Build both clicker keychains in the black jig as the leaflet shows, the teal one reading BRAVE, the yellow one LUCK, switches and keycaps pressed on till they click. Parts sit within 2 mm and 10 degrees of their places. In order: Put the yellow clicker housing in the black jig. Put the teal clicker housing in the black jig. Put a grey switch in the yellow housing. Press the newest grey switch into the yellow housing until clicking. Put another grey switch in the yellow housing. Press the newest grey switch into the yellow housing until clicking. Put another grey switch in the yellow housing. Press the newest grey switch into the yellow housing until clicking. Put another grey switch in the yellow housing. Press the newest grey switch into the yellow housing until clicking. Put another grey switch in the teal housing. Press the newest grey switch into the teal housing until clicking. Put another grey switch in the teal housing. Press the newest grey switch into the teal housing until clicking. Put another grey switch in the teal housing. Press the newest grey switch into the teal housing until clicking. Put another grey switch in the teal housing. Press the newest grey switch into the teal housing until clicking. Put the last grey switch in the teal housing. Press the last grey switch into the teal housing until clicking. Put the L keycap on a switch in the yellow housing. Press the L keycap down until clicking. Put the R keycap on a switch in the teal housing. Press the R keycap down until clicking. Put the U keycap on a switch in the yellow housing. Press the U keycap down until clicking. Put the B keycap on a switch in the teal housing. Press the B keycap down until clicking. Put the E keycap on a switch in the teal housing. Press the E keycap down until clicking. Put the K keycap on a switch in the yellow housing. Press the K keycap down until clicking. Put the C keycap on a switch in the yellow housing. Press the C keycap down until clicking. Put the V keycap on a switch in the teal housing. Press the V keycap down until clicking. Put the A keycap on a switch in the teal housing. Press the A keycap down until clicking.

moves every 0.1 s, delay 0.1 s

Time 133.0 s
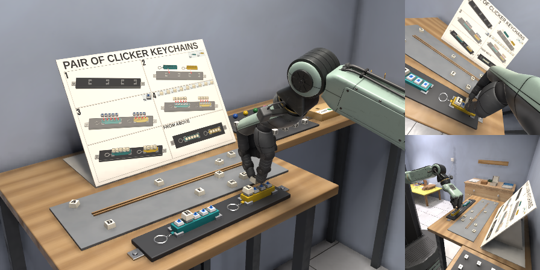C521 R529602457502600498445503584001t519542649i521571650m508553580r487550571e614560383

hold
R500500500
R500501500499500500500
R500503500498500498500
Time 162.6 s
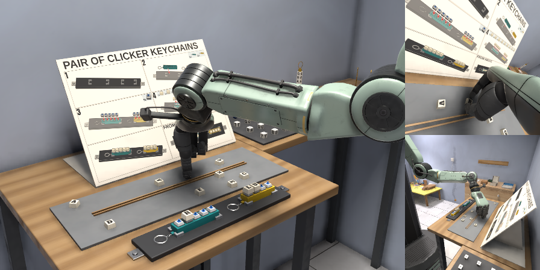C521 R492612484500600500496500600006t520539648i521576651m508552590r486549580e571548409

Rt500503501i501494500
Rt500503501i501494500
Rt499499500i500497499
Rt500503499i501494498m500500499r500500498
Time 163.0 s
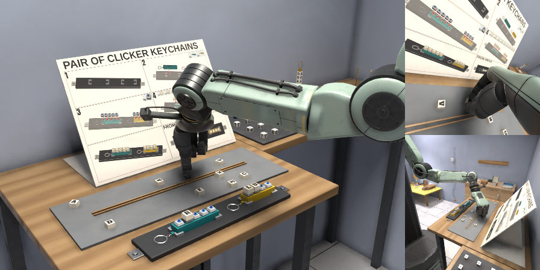C521 R492612484500600501496499600002t520541649i521573651m508552590r486549580e571548410

Rt500504498i501493497m500499496r500500496
R500500499t501506498i501492498
R500498499m500500496r500500496
R500494497m500500496r500500497
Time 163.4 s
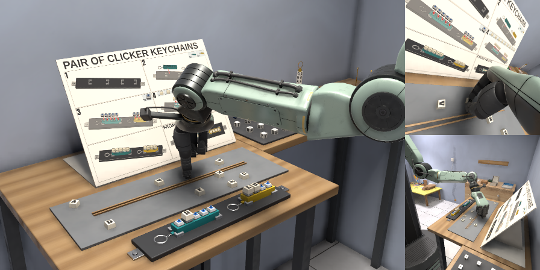C521 R492612484500600500496500600001t520541649i522571650m508552587r486549577e571548409

R500490494500498500500m500500496r500500497
R500484482500495500500m500500497r500501497
R500479467499491500500
R498477451499487500500m500501498
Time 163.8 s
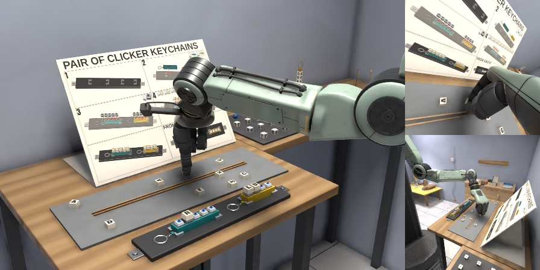C521 R492606478500600500490500600001t520541648i521570650m508552582r486550572e576551405

R498478440499484499500
R498484434498482499500
R498491432498481499500
R498500435498482499500
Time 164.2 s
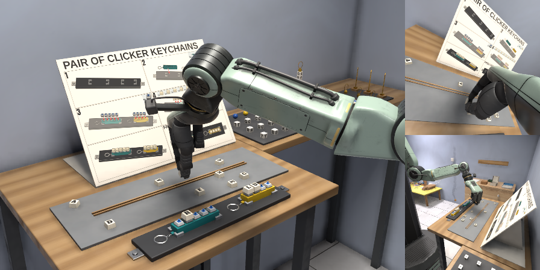C521 R491598452500600499466501594001t520541648i521570650m508553580r486550572e586556394

R498509441498484499500
R498512454498487499500
R499511469498491500500
R499506484
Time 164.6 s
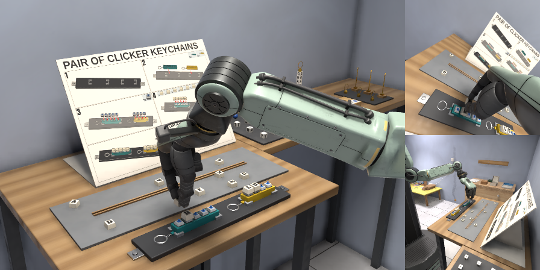C521 R491600430502600499448502585001t520541648i521570650m508553580r486550572e592558389

hold
R500501500
hold
hold
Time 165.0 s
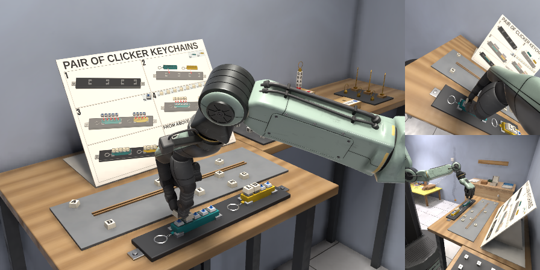C521 R491602426502600497445503583001t520541648i521570650m508553580r486550572e594558389

R500502499500500498500
R499505499501500497500
R499506500502500498500
R499506500501500499500
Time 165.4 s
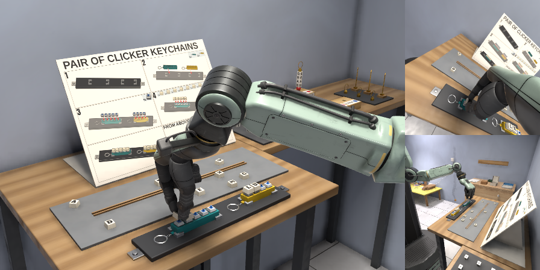C521 R491603426504600498445504584001t520541648i521570650m508553580r486550572e592558389

hold
R500502500t501505499i501496499
Rt500502500i500498500
Rt500499500i499500500
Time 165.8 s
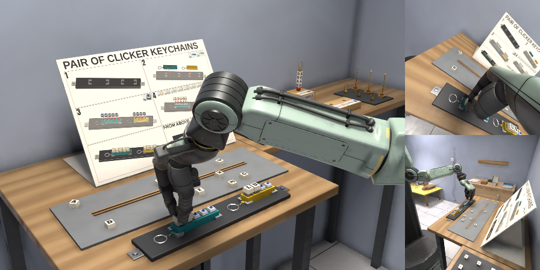C521 R491605426505600499445504584001t520541649i521570651m508553580r486550572e592558389

Ri500501500
Rt500499500
Ri500501500
Rt500498500i499503500
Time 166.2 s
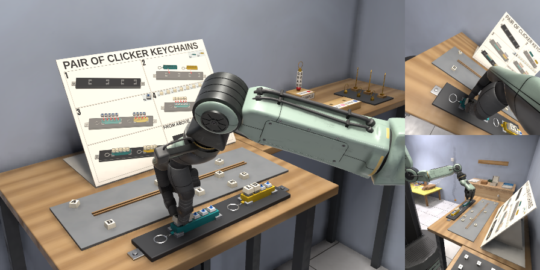C521 R491605426505600499445504584004t519539649i521572651m508553580r486550572e592558389

Rt501494499i499508499m500500502r500500502
Rt500495500i499506499m500498504r500499505
Rt500497500m500498505r500499506
Rm500499504r500499505
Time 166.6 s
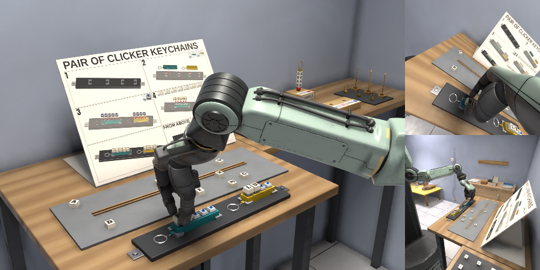C521 R491605426505600499445504584011t520534649i520578650m508551584r486549576e592558389

R500496500t500501500m500500503
R499492501i500499500m500500503r500500502
R497492506r500500501
R495493511m500501502
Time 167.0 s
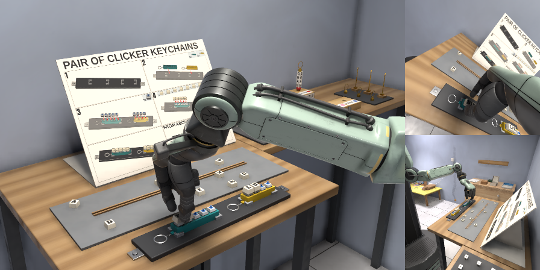C521 R490603427505600499445504584011t520535649i520578650m508551587r486549579e592558389

R494496512
R495499510m500501501
R498503506
R499505502
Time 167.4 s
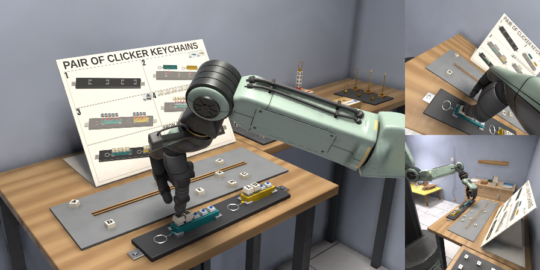C521 R488602431505600499445504584011t520535649i521578650m508552589r486549579e588557390

R500508500
R501511500
R501512500
R501511500
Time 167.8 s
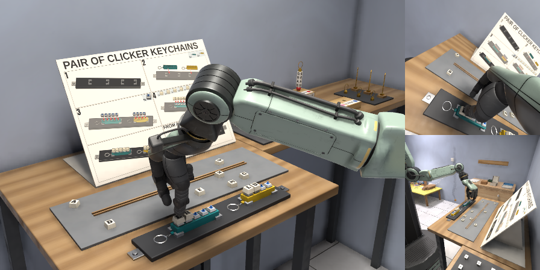C521 R488603431504600498445504583011t519535648i521578650m508552589r486549579e588557390

hold
hold
R502502500
R503495501501501500500t502501501
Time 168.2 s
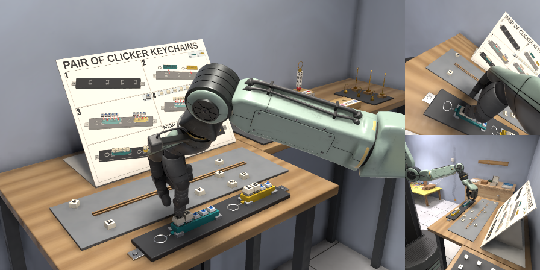C521 R488603431505600498445505583011t519535648i521578650m508552589r486549579e588557390

R505493506501506500500
R510494513501513500500
R516496522501523501500t500500499
R523499530501532501500
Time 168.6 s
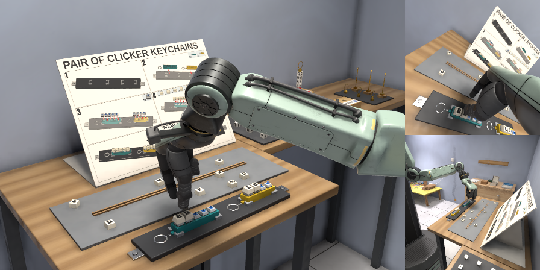C521 R491601435504600498458504591010t520535649i521578650m508552589r486549579e588557391

R528500537501540501500
R531501541501545500500
R532503543502547500500
R533507542502547499500
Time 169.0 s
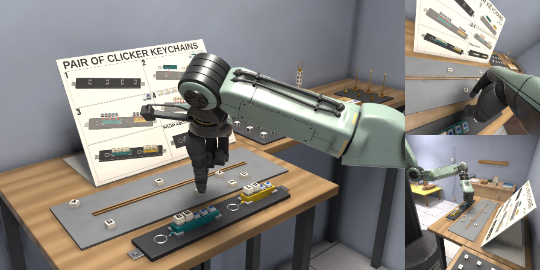C521 R503602452500600497519503598010t520535648i521578650m508552589r486549579e583555394

R530509538502543499500
R525510534502536499500
R519509525501527499500
R513506516500518499500
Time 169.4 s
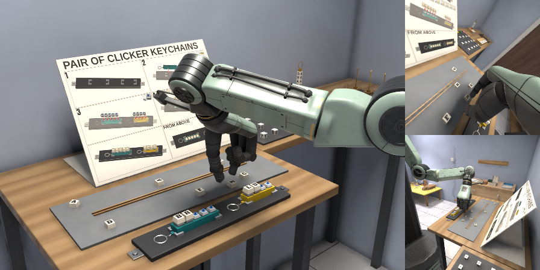C521 R515606468499600500571501570010t520535648i521578650m508552589r486549579e574551403

R507503508500509499500
hold
hold
hold
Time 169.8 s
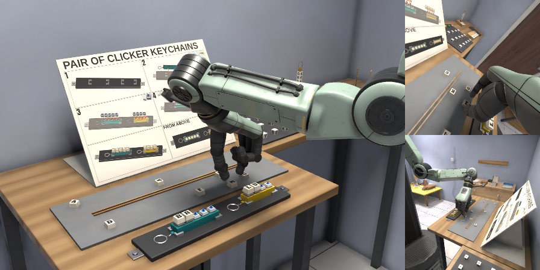C521 R518607471500600500579500561010t520535648i521578650m508552589r486549579e571549407

R500506500
R500511500
R500511500
R500509499
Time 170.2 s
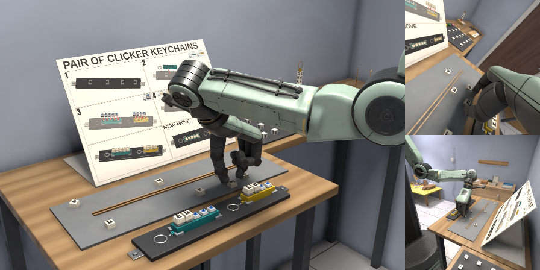C521 R518610471500600500579500562010t520535648i521578650m508552589r486549579e571549407

R500507500
R500504500i500499500
Rt499503500i500496500
hold
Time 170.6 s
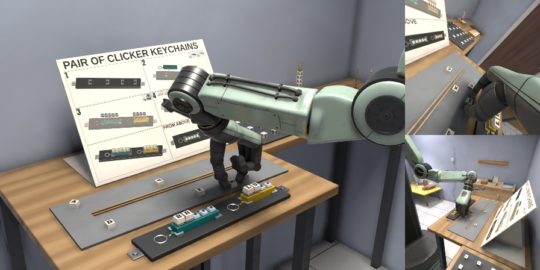C521 R518612471500600500579500562010t520535648i521577650m508552589r486549579e571549407

R500502500i501496500
Rt500503501i501494500
R499502500500500500500
Rt500504500i501493499
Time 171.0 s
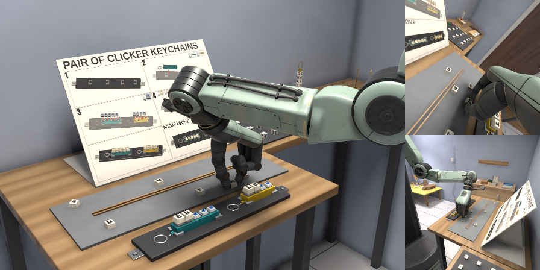C521 R518612471500600500579500561005t519539649i521575651m508552589r486549579e571549407

Rt500505499i501492499
Rt500505500i501492499
Rt500499500i501493499
R499503499t500502499i501493498r500500499
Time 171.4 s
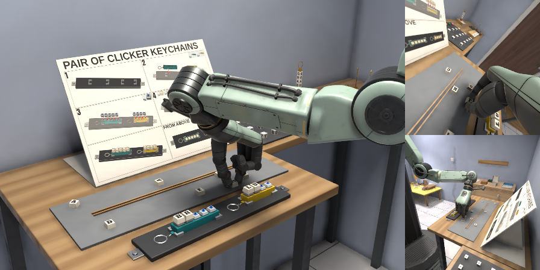C521 R518612471501600500579499561001t519542649i521573652m508552589r486549579e571548407

Rt501505498i502491497m500500497r500500496
Rt501507498i502490497m500500496
R499500499r500500496
R498498498499499501500m500500496r500500497
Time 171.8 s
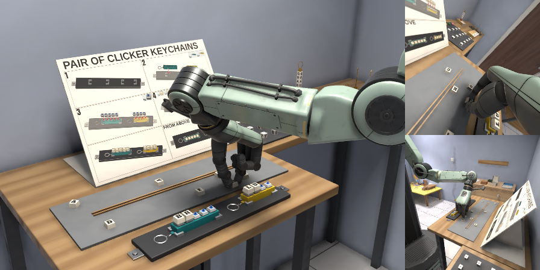C521 R518612471501600500579499561000t519542648i522571651m508552586r486549575e571549407

R497496495500494501500t501505499i501493498m500500496r500501497
R497493490500487500500
R494489482500477500500m500501497r500501498
R491487475499467501500
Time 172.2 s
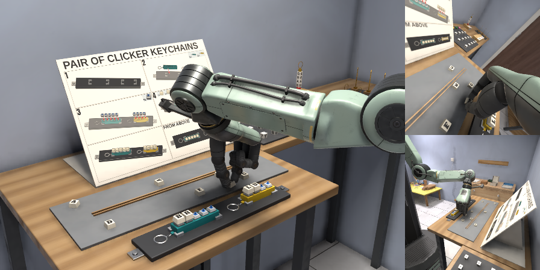C521 R516609468500600500569500572001t519541649i522570651m508552582r486550572e574550405

R489486469499459501500
R487487466499455501500
R487490465499453501500
R487493465499454500500
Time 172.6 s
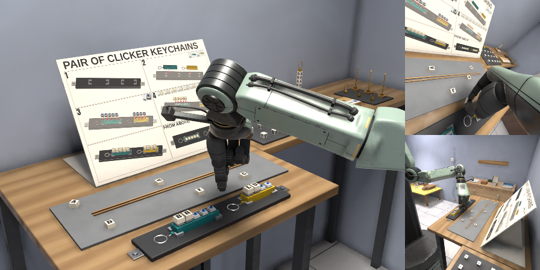C521 R511604454500600498513502599001t519541649i522570651m508553580r486550571e589557394

R488496467499458500500
R489499472498463501500
R492500480498472501500
R494500487499482501500
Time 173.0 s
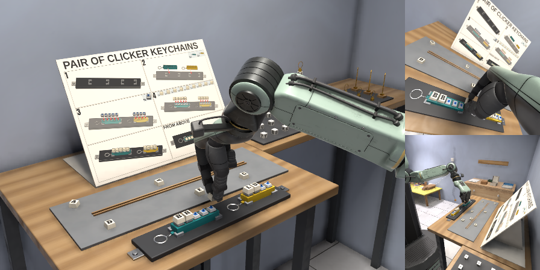C521 R507602441503600497455503589001t519541649i522570651m508553580r486550571e602559389

R497500493499491501500
hold
hold
R500501500500500498500t501507498
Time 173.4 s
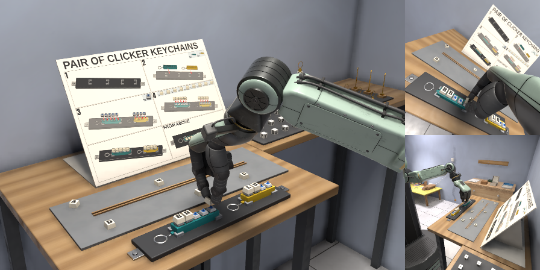C521 R506602438502600497444504583001t519541649i522570651m508553580r486550571e604559388

R499502500500499496500
R499503500500499496500
R499504500500499497500
R500505500
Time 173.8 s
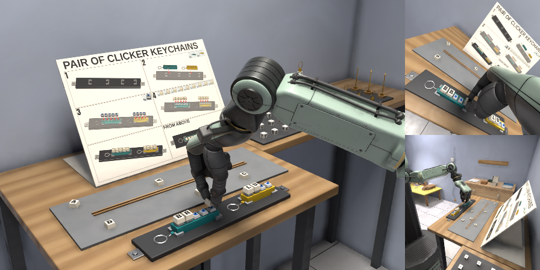C521 R506603438507600497443506582001t519542649i522570651m508553580r486550571e602559388

R500504500
R501503500
R500502500t501505499i500496499
Rt500502500i500499500
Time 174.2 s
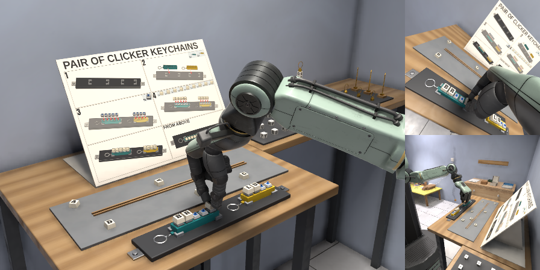C521 R506605438508600497443507582001t519542649i522571651m508553580r486550571e602559388

Rt500499500i500501500
hold
R500500501500500499500t500499500i500501500
Rt500499500i500501500
R500500500t501497500i500503500
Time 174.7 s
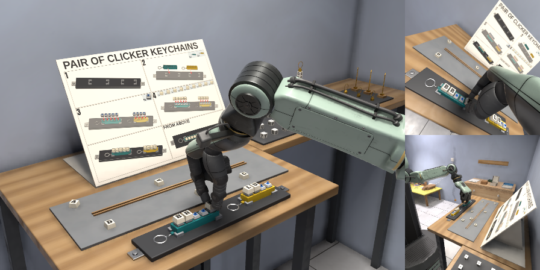C521 R506605438508600497443507582004t519540649i522572651m508553580r486550571e601559389

Rt500493499i499506499m500500502r500499502
Rt500495500m500499506r500499505
R500500500t500498500r500499506
Rm500500506r500500505
